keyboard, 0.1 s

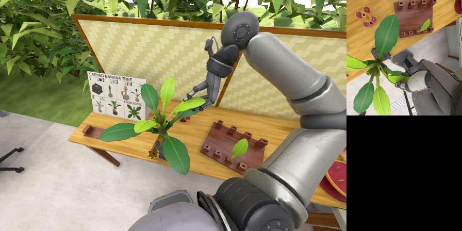R 48 264 263, -82 56 -7, 57 79 -23, 3, tips 12 29 106, 17 44 106, 4 46 105, -10 46 102. Base. Camera 745, 0 79 62, 100 0 0

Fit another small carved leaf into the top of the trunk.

> a1 f1 x3
